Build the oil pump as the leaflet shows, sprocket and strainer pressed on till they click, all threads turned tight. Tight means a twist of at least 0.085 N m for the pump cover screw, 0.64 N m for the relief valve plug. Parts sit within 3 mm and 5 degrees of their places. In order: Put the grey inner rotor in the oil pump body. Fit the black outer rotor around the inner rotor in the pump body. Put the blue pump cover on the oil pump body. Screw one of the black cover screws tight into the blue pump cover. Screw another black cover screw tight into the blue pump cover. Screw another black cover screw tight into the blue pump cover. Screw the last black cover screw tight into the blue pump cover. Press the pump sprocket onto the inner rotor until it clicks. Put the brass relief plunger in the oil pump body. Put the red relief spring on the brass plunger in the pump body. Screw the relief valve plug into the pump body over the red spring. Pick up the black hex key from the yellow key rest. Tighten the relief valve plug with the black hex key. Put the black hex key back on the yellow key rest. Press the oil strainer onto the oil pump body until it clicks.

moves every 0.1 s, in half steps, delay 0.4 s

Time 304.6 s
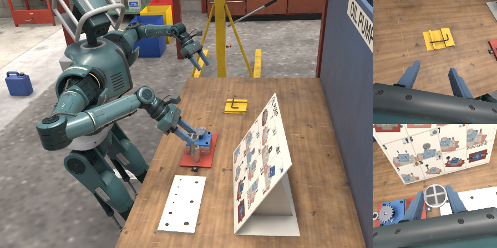C530 R490675529571570489485500401046e395636485 L505680688553577463443500418061e416650752

R515498609500496500500e605462570
R516500606
R517502608
R517508605500498500500e584488588
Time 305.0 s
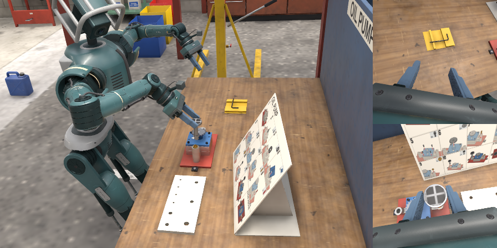C530 R494674553571570491487500401046e419625492 L505680688552577463443500418061e416650752

R513526588500496500500e566500581
R508544568e553516565
R504550537e534526538
R501542512e516524513
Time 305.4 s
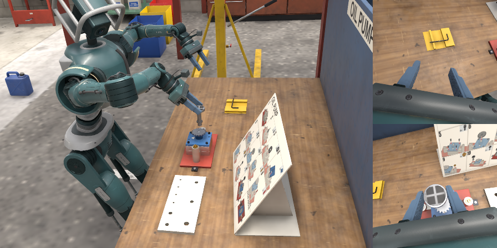C530 R497674577571570492489500401046e442619510 L505680688552577463443500418061e416650752

R499524498e506514501
hold
hold
hold
